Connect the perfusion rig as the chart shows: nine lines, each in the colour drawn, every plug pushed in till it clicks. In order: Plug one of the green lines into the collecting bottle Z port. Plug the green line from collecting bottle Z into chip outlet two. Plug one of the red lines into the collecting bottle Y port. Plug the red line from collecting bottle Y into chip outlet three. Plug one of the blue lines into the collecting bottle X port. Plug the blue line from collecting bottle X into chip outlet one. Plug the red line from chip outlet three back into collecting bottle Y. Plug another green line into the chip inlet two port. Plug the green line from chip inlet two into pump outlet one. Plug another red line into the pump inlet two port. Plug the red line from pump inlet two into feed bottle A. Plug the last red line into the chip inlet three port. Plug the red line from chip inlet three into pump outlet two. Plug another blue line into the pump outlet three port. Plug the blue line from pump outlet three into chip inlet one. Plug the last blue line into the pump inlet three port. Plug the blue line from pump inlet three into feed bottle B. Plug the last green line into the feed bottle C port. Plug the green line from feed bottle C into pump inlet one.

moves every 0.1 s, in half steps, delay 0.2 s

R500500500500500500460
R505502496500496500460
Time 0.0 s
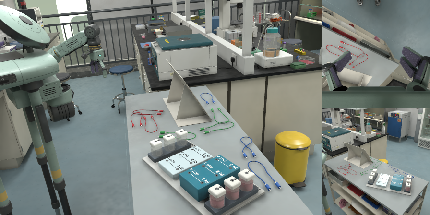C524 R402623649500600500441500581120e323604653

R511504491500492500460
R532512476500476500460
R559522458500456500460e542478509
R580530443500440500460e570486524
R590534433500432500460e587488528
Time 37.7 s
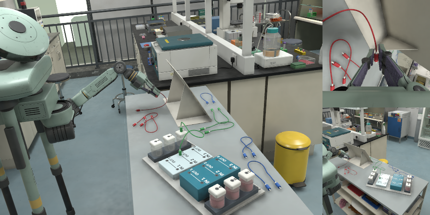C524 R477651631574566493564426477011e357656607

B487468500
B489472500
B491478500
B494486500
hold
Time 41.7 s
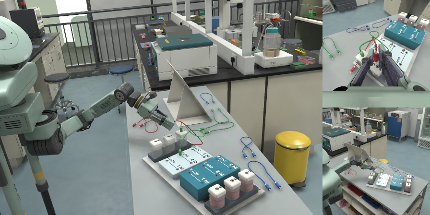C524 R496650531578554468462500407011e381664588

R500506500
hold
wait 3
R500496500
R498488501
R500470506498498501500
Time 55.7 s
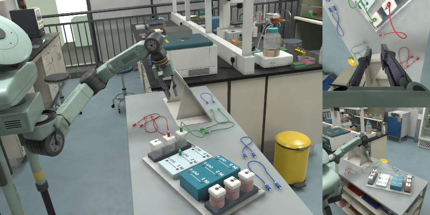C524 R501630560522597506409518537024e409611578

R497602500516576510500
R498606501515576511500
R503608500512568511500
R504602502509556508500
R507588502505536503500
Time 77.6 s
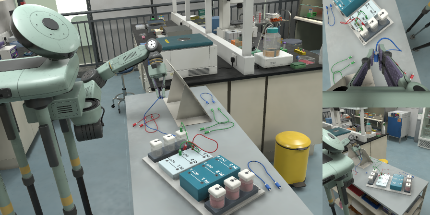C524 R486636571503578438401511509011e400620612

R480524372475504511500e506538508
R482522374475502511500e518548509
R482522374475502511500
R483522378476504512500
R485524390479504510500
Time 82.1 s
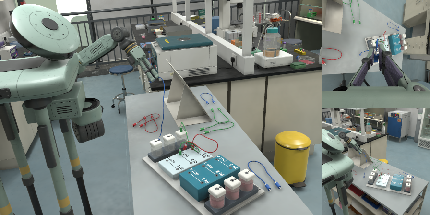C524 R480606570554577465522447418011e370605598

R513500512 B492495500
R514500514 B491494500
R516498515 B490493500
R520500517 B489493500
R523500517 B488492500
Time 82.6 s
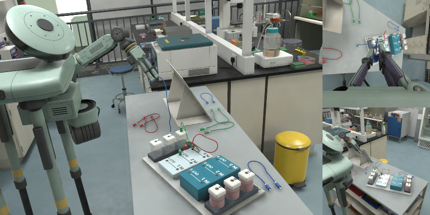C524 R480606569554577465522447418011e369605596

R521500522 B488492500
R524500522 B487491500
R525500520 B487491499
R524500522 B486491499
R524500522 B486491500
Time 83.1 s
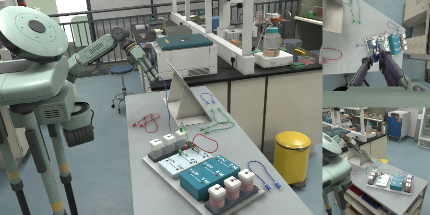C524 R480606569554577465522447418011e369604592

R525500523 B486490500
R524500522 B487491500
R524500522 B487491500
R522500520 B487491500
R521500519 B488492500
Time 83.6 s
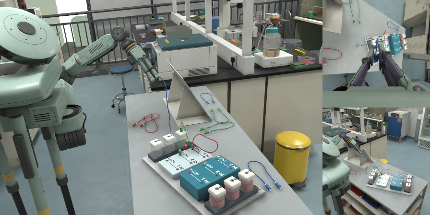C524 R480606569554577465522447418011e369604588

R520500517 B489493500
R518500519 B490493500
R516500515 B491494500
R513500510 B492495500
R512500511 B494496500
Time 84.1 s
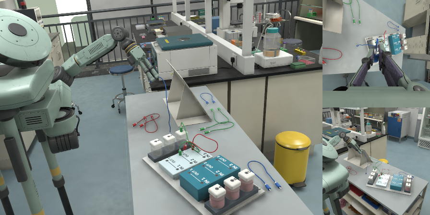C524 R480606569554577465522447418011e369603585

R508500509 B495496500
R508500506 B496497500
R505500503
hold
hold
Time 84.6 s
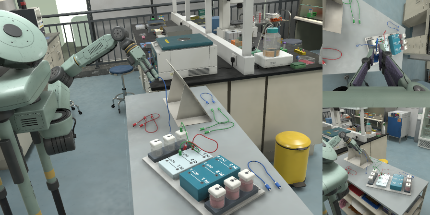C524 R480605569554576465522447418011e369603583

hold
hold
hold
R505498503 B498499500
R509498508 B496497500
R512500511 B493496500
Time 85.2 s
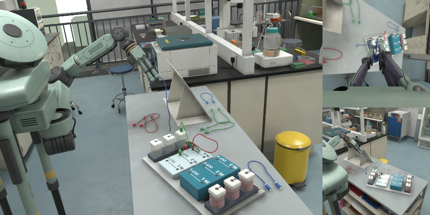C524 R481606570554576465522447418011e369603583

R516500513 B490495500
R520500514 B489494500
R520498517 B488493500
R521500516 B488492500
R520500514 B489493500
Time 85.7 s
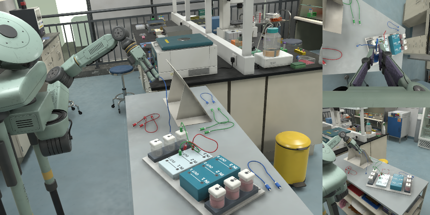C524 R480605570554577465522447418011e369603580

R516500513 B491495500
R513500512 B493496500
R509500508 B496497500
hold
hold
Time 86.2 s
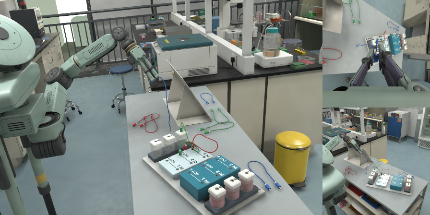C524 R480605570554576465522447418011e369603577

hold
hold
hold
hold
R500502500
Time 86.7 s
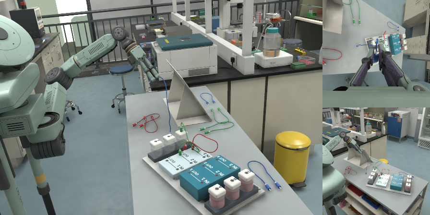C524 R481605569554577465522447418011e369603577

R500508500504496502500
R500518500510490502500e491508502
R498546501524480503500e481522508
R500574503535468504500e467520504
R501594502545456501500e464514501
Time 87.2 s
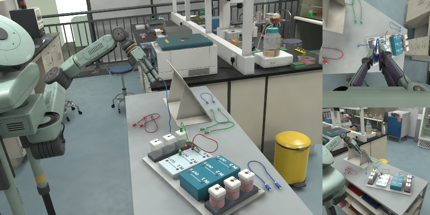C524 R481608569555579472527452417011e367604578

R499596496548454498500e474510501
R498588476547456494500e494506502
R498576452542462491500e526508506
R501558418536468490500e567504508
R502542391531472490500e609494504
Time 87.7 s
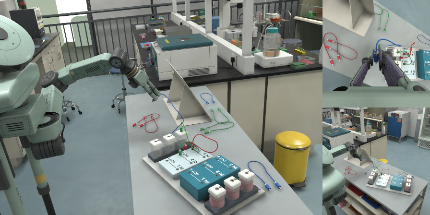C524 R480634565556577531561487422011e364607579

R501534378529474488500e643484492
R501532378527478488500e656460464
R502534385525480489500
R502532407521482490500
R501534436512488492500
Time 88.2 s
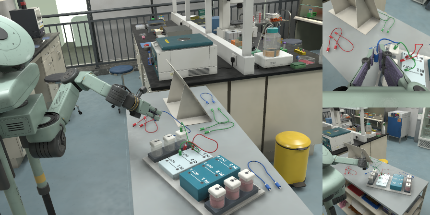C524 R481644535553558561576499435011e399600573

R500532469506494498500
R498524491
R500514497
hold
R500502500
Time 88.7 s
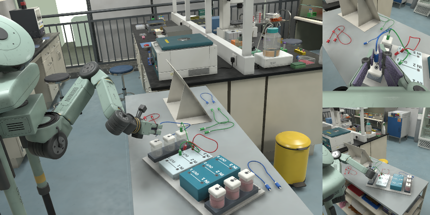C524 R481651526552552568580500440011e415597564

hold
hold
hold
hold
hold
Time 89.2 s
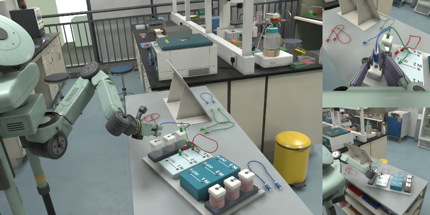C524 R481651526551552568580500440011e415597565

hold
hold
hold
hold
hold
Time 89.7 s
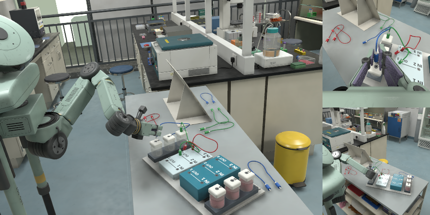C524 R481651526551552568580500440011e415597565

hold
hold
hold
hold
hold
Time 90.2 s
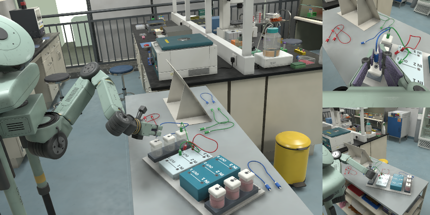C524 R481651526551552568580500440011e415597565

hold
hold
hold
hold
hold
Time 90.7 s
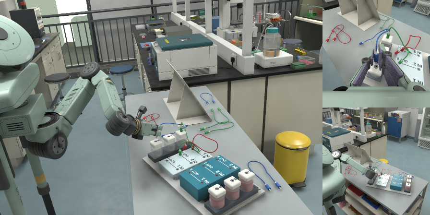C524 R481651526551552568580500440011e415597565

hold
hold
hold
hold
R497510497500502497500
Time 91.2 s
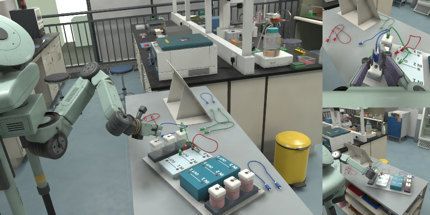C524 R481651526551552568580500440011e415597565

R496518493
R498518494502500499500
R499512498
R499510498
R497508497
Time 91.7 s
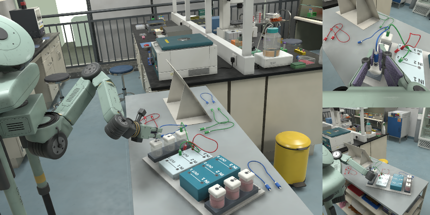C524 R480654525552551568579500439011e417598564

R495504494
R492502491
R491500489494500505500
R490500488486502512500
R492502491479502518500
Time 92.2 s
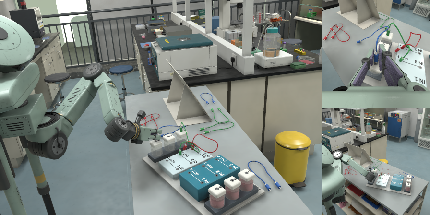C524 R480655524553550568579499439011e418598564

R495502494471500525500
R499502498467500526500
R500502500468500524500
R500502500480500514500
R500502500492500506500
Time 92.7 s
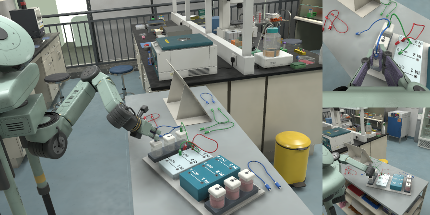C524 R478654523541575552579500439012e412604570

hold
hold
R499502498498500501494
R499502498498500501494
R499502498498500501494
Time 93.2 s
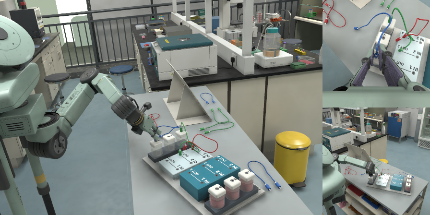C524 R479654523539577550579500439011e411605571

hold
R499504498
R500510500
R500518500
R501526502
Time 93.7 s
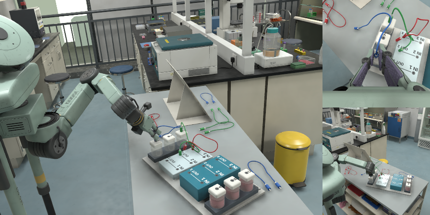C524 R479654523539577550579500439011e411605571

R501530502
hold
hold
R501512502
R501504502498500504513
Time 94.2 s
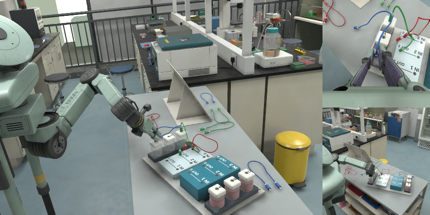C524 R479656523539577550579499439011e412606571

R500502500
hold
hold
hold
hold
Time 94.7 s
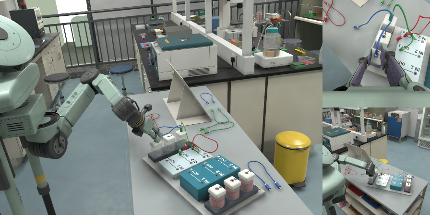C524 R479656523538578550579500439024e412606571

hold
R499496498
R495488494
R487472485
R481454477500502500500
R480440480501506504500
R482436491503512510500
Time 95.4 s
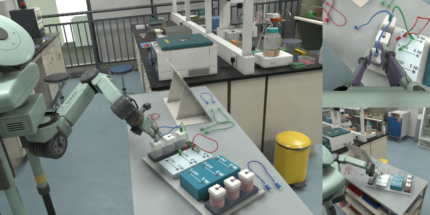C524 R476650520539578550579500439024e411603570

R493454522507528520500
R502478551510544533500
R510500573511554541500e442520531
R513508581512560542500e438514526
R515508582511564541500
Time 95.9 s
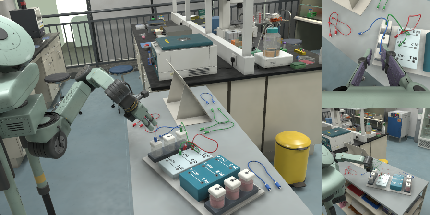C524 R475641528534583544555520419024e402603574

R514508585510566539500
R514510585510566536500
R513510581509566535500
R513512581509568535500e468502506
R512518576506568532500e474498504
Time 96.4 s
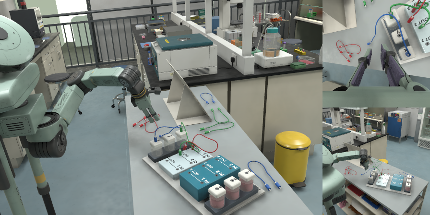C524 R479643550526591532490536407024e391612580

R509538560503568529500
R507566539502564524500
R507592523503554521500
R506602513501544517500
R508592509501528510500
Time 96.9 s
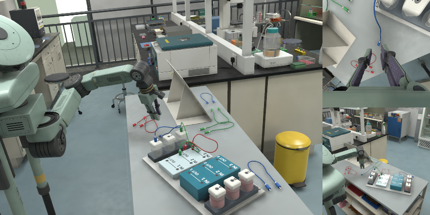C524 R481654564519596523436529429024e388619582

R506572508
R505542506500502500500
R503520503
R501506502
R500502500
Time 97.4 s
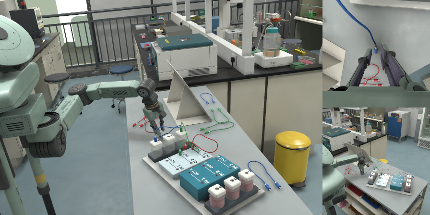C524 R483673566516597520423525441024e389627584

hold
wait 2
R501508502
R504518502502502499500
R507528505
R505530506
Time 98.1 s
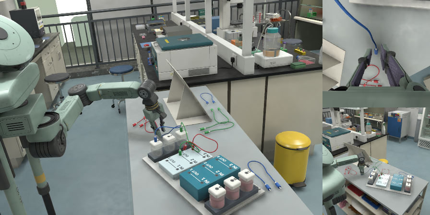C524 R483675566516597520423525441024e389628584

R504524505
R503516503
R501508502
hold
hold
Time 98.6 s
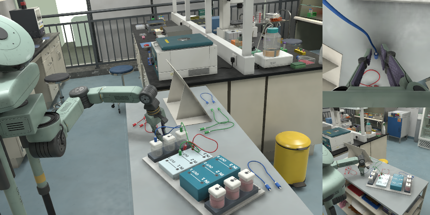C524 R484681567517596520423526442024e389630584

R500500500501500502485
hold
R500500500500500500500
hold
hold
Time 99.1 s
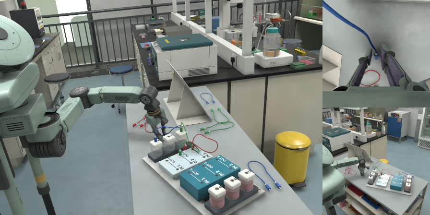C524 R484681567516596521423525442016e389630584

hold
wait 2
R500494500
R502486499
R503466497500498500500
R508444494499494498500
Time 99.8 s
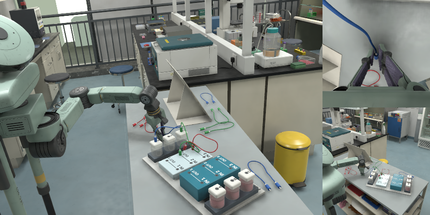C524 R484680567516596521423526442011e389629584

R520418486498486494500
R530400477495478491500e537458485
R537392469492470491500
R541388465491466489500
R544386460485464489500
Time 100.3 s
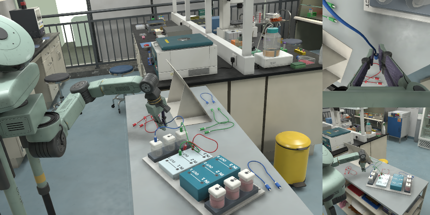C524 R489660564518596520432527432011e396619581

R546384455480462488500
R543388455475460490500
R535390452472460489500
R514392446470460483500
R490396442468460478500
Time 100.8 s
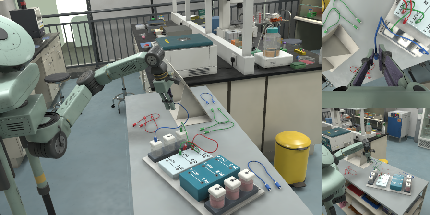C524 R500630553522597510462518409011e409605572

R472412440465462475500
R464436433470462473500
R470490431485458479500
R480544430500456484500e483510511
R489584428510454487500e510516505
